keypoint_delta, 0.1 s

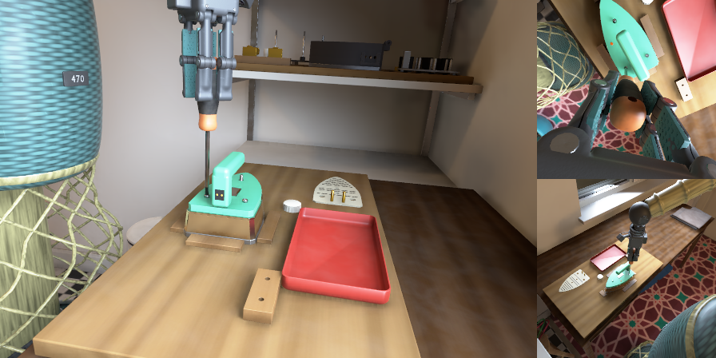R -83 43 536, 0 100 -1, 56 -1 -83, 31. Camera 280, 2 31 95, 100 -5 0

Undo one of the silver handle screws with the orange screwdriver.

R501503499487500481511501522
